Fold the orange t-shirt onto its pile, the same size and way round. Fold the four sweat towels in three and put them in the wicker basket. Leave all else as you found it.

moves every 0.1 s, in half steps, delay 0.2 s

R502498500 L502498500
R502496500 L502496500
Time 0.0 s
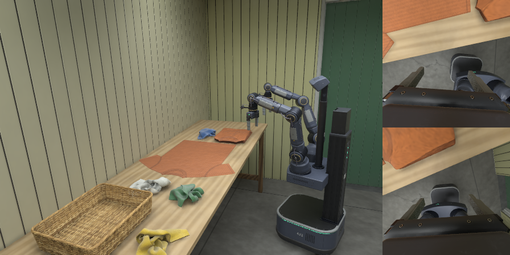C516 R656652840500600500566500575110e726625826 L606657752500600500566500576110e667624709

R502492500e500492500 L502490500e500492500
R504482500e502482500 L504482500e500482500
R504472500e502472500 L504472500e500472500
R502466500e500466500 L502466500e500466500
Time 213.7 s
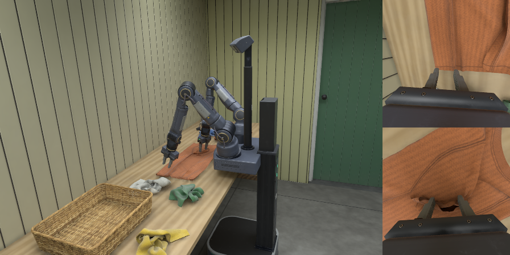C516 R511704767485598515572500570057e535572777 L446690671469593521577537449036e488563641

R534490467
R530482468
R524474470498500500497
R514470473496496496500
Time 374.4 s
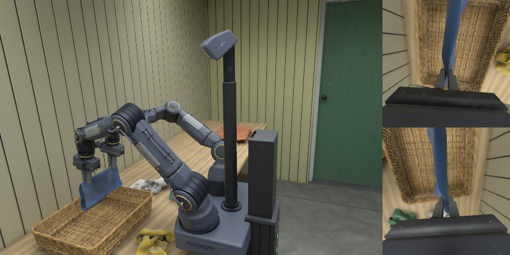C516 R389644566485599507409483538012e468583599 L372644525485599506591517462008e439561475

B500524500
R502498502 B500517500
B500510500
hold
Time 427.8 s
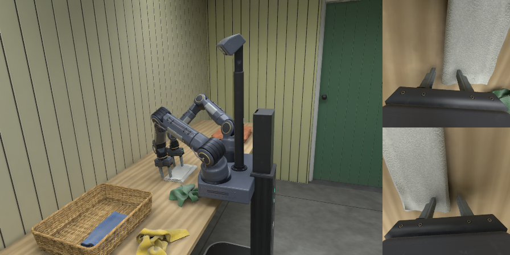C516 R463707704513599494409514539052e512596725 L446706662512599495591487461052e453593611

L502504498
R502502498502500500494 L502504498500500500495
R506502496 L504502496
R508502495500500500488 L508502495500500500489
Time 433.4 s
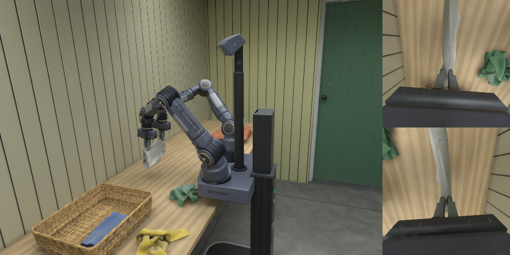C516 R439650683490599505408489538007e516570706 L421649641489599504592511461009e466560577

R457486467 L455486467
R457486465502500504500 L455486465502502504500
R455488465 L457486465
R460490469502500504500e462520479 L461488467500500504500
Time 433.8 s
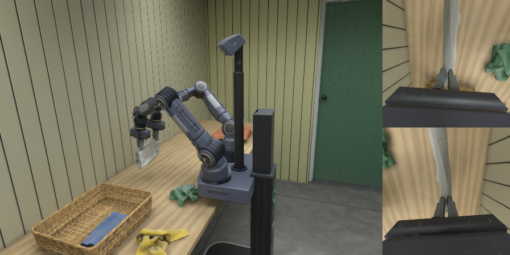C516 R429647676488599506409487538007e508572702 L412647634487599505591514462009e465561573

R464492473 L464492471
R470494476500500504500 L468494476500500504500
R472496478 L472494478
R479496482 L479496482
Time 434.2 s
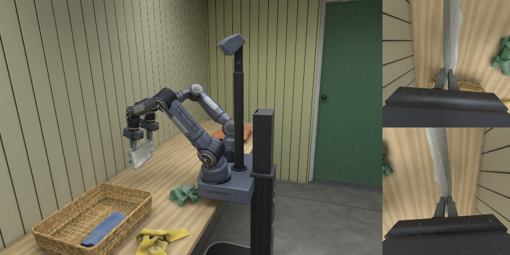C516 R420645670486599507409485538007e500575697 L403644628486599506591516461009e463562570

R485498485 L483498485500500502500
R489498489502500502500 L487498487
R491498493 L491498491
L498498494500500502500
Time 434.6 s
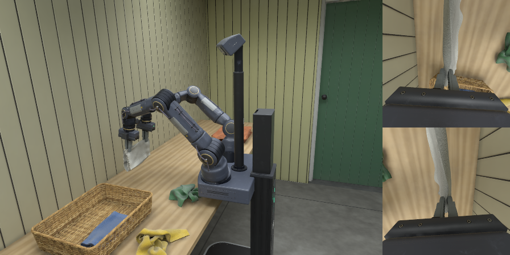C516 R415644666485599507409484538007e496578693 L397644624485599506591517461009e462563569

R500498500
hold
hold
hold
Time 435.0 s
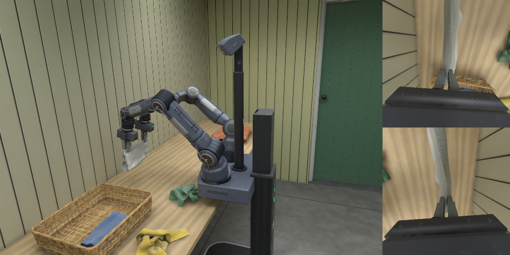C516 R414644665485599508409483538007e494578691 L396644622484598506591517461009e462563568

hold
R504500502 L502498502
hold
hold
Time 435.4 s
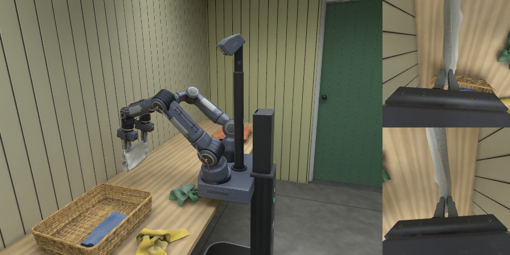C516 R414644665485599507409483538007e495578691 L396644622484598506591517461009e462563568

hold
hold
hold
hold
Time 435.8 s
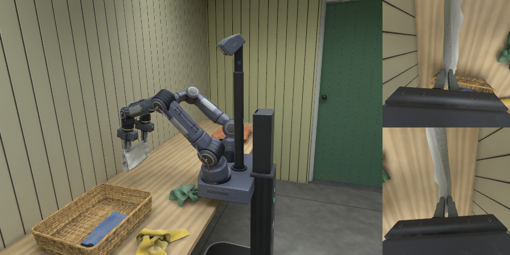C516 R414645665485599507409483538007e495578692 L396644623484598506591517461009e462563568

hold
B500502500
B500507500
R502498500 B499516500
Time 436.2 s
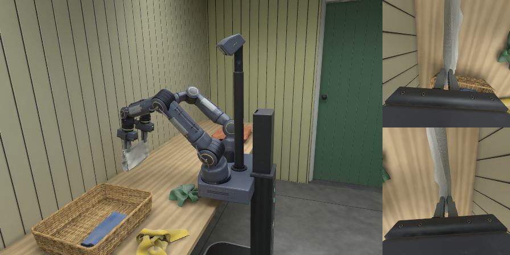C516 R414645665485599507409483538007e495578692 L396644623484598506591517461009e462563568

B499527500
B498536500
B498544500
B497552501
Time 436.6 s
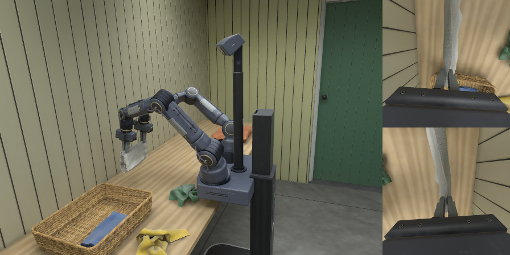C516 R412645660485599507409483538007e493578686 L394644618484598506591517461009e459563563

L502498498 B497559501
B497563501
B497568500
B497570500
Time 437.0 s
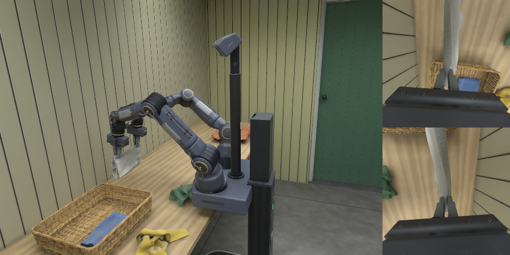C516 R405644640485599507409483538007e485578667 L387644598484598506591517462009e453563543

B497573500
B497574501
B497571501
B496569501
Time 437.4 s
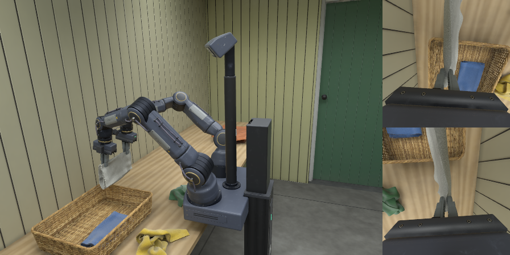C516 R395645613485599507409483538007e475578639 L377644571484598506591517461009e442563516

B497566500
B497563500
B498556500
B497548501
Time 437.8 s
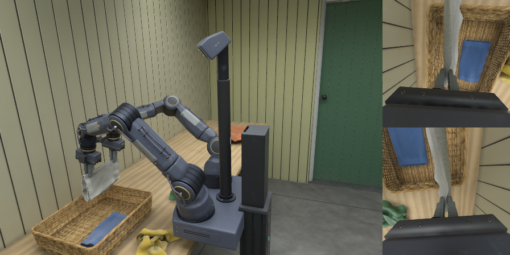C516 R385644585485599507409483538007e465578612 L367644543484598506591517462009e433563489

B498542501
B498532500
B499523500
B500513500
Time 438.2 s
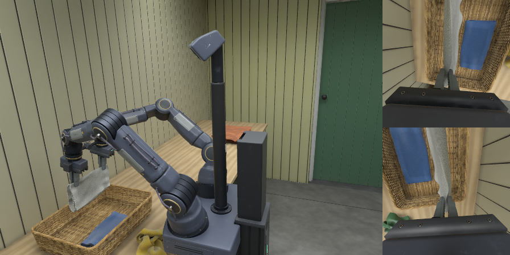C516 R377645564485599508409483537007e458578592 L360644522484598506591517462009e426563469

hold
hold
hold
hold
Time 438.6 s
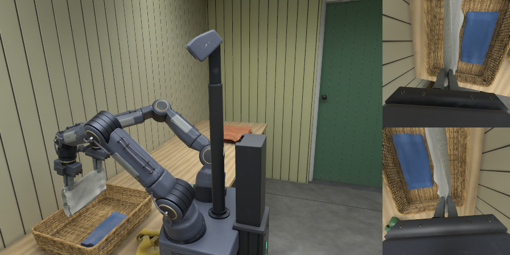C516 R375644558485599508409483537007e456578586 L357644516484598506591517462009e423563463

hold
R502498500
hold
hold
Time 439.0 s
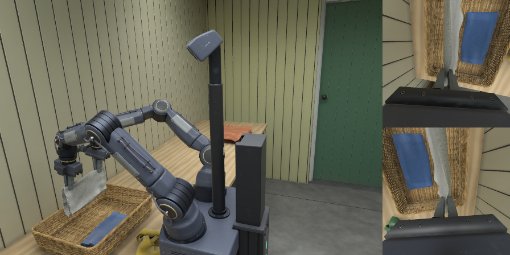C516 R375644559485599507409483537007e456578586 L358644517484598506591517462009e423563463

hold
hold
hold
hold
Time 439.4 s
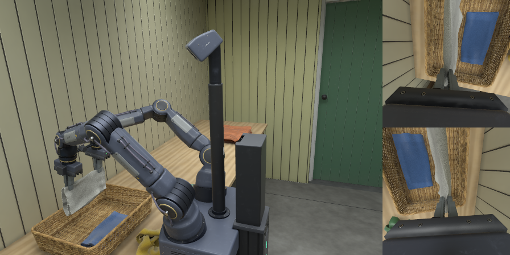C516 R375644559485599507409483537007e456578586 L358644517484598506591517462009e423563463

hold
R502504498 L502504498500500500500
R502510498500500500500 L502510498500500498500
R504518498500500498500 L502518496
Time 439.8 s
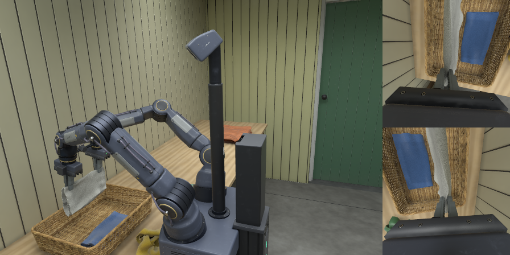C516 R375644559485599507409483537007e456578586 L358644517484598506591517462009e423563463

R504524498498500496500 L502524496498500498500
R504532496498500496500 L504530496498500496500
R504536494498500496500 L504536494498500494500
R506538494498502496500 L504540494
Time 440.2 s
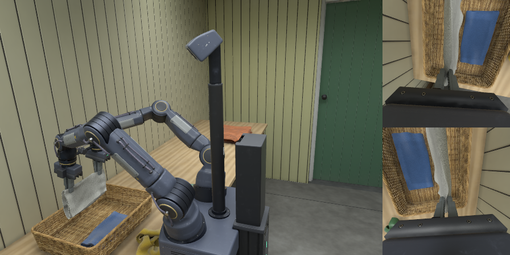C516 R375648558486599507409485538007e455579586 L358647516485599506591516462009e422564463

R508542493498502496500 L506542494500500496500
R508542495498500496500 L506542496498502496500
R510540497498500496500 L508542497498502494500
R512542497498500496500 L512542497
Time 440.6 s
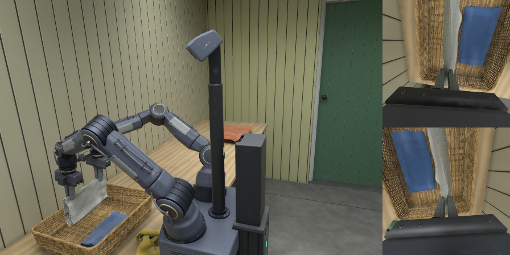C516 R376656557489599505409488539007e452583586 L358656515489599505592512462009e419567464

R516544495498500496500 L516544495500500496500
R516542495 L516542493
R516542495498500496500 L516542493498500496500
R512542495 L514542495
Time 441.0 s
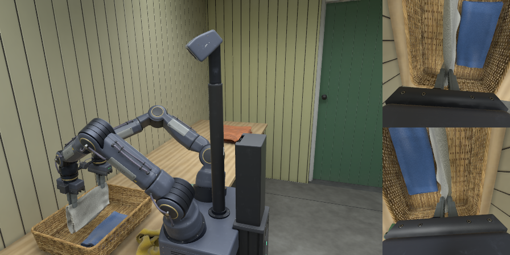C516 R377666556492600503408492539007e450586587 L360665514492600504592508461009e416570465

R508540497500500496500e486528505 L510540497498500496500
R502540502498500494500 L502538500498500496500
R494538504497500492500 L494540502498500494500
R484538507495500492500 L486538507497500492500
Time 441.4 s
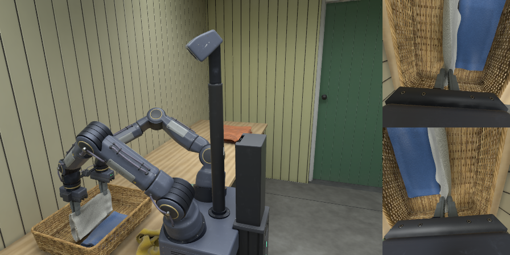C516 R380675555494600502408494539007e449590588 L362674513495600502592506461009e413573466

R480534507497500492500 L480536507495500492500
R477532512498500494500 L475532512495500492500
R475526512498500494500 L473528512498500494500
R471526514498500494500 L471526512498500494500
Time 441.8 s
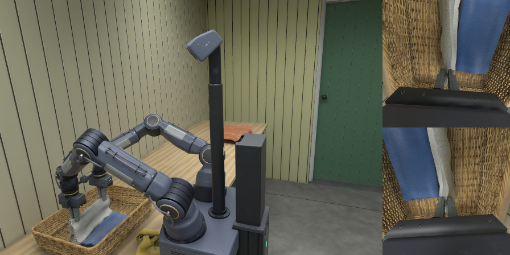C516 R377683556500600500408500539007e444598587 L359683514500600500592500461009e408581470

R469526514498500494500 L471524512498500494500
R471526514498500494500 L471526514498500496500
R473526512498500494500 L473526512498500496500
R477524510 L475524510498500496500
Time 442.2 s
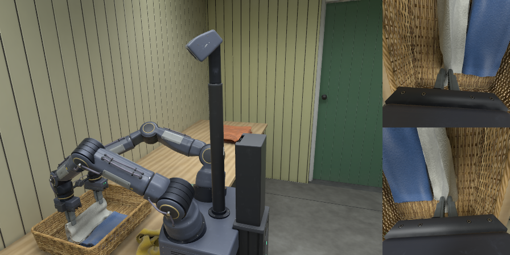C516 R370689559504600498408505539007e439607583 L353689517505600498592495461009e403591475

R481524509500500498500 L479524510
R483520509500500498500 L483522509500500498500
R484518507 L484518507498500498500
R488514505498500498500 L488514505498500498500
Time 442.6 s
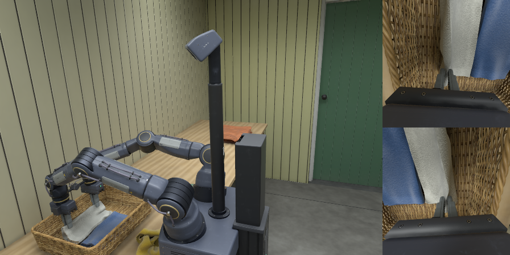C516 R365694561508600497408508539007e435616578 L347694520508600497592492461009e399600479

R492512505 L492512505
R496510504500500498500 L494508504
R500506502 L496506502500500498500
hold
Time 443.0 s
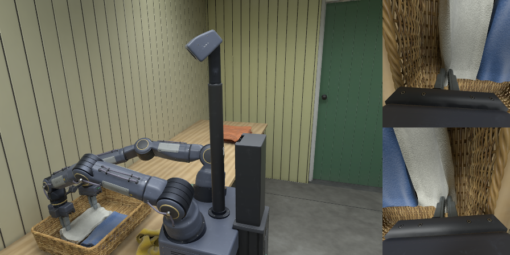C516 R361698563509600496408510538007e433624572 L344698521509600496592490461009e398607482

R504498502
R504498502
hold
hold
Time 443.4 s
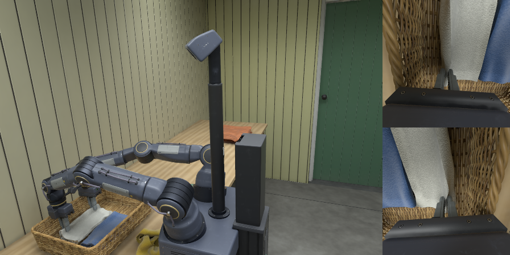C516 R361699563509599496408510538007e433626570 L343699521510599496592489461009e398610483

hold
hold
hold
R506498500
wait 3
L502498500500500500505
R504498500500500498505 L502498500500500500510
R502498502 L500498500500500500504
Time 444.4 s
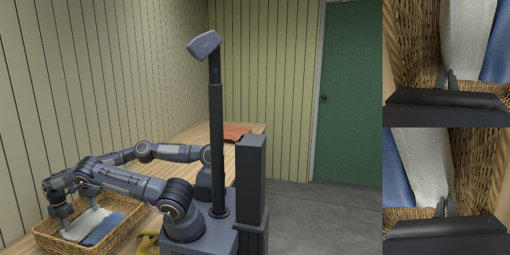C516 R361699563509599496408510538007e433626570 L343699521510599496592489461009e398609483

R502498500498500500513 L500496500500500500512
L500496502
R504496502500502500508 L500496502500500500514
R502496502 L500498502
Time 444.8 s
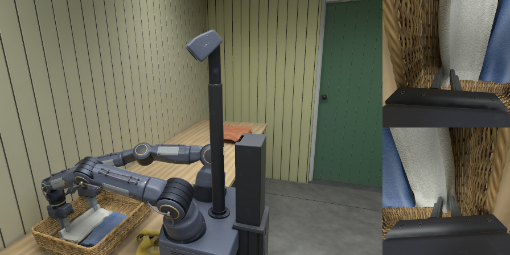C516 R360699563510599496408511538020e432628568 L343699521510599496592489461014e398610483

R500494502 L498496502500500502500
R492486503503500508500 L492486505503500510500
R486472507505500516500 L484472507505500516500
R495452508507500516500 L490452503507500516500
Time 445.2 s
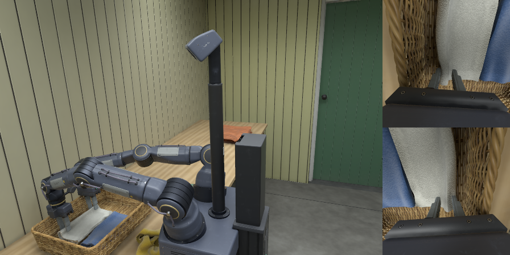C516 R360698563510599496409511539028e432629566 L342698522510599496592489461028e398611484

R504440504505500514503 L500440498505500514503
R512432501505500510500 L508432493505498510500
R516428501503500508506 L512430495503494508506
R520432499502500506500 L516432495503490508500
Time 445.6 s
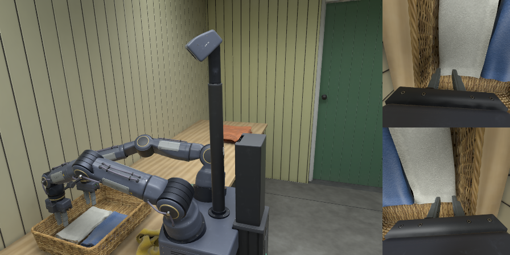C516 R358690565500600500408500539028e434617575 L340690522500600500592500461028e400601480

R522436498502500506508e524450526 L522436494502486506507
R530438498502500506500 L527438490502482504500
R534438499502500506503 L529438488500480504500
R538442499 L533440490500482506500
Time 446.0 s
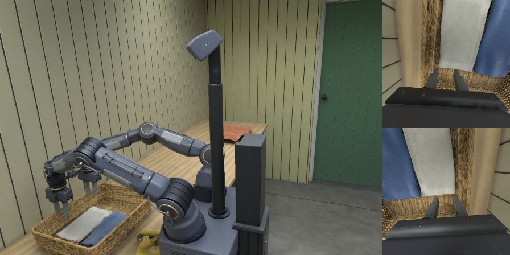C516 R361676564495600502408495539036e439603580 L342677521494600502594506467037e404588476

R538448499500500504500 L535446489500484506503
R534458499 L531458490500486504500
R526470500500500502500 L523472492500490502500
L512486497
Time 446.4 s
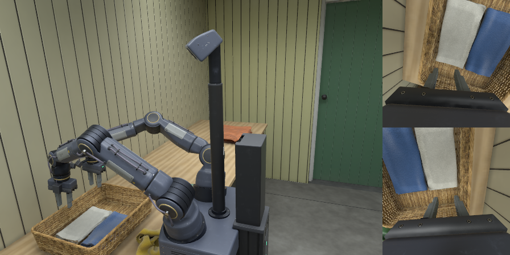C516 R368665564492600503409491539039e447591586 L349665519490599502597510480040e412576472

R504496500
hold
hold
hold
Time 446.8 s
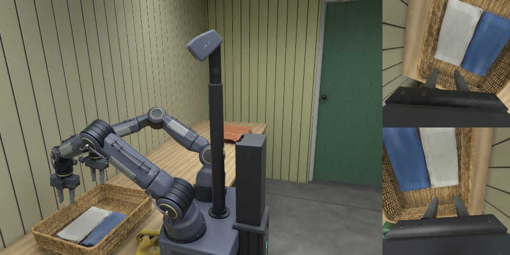C516 R371661564491600503409490540039e449588587 L351661518489599501598511484040e414572471

hold
R502498500
R500498500
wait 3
B500498500
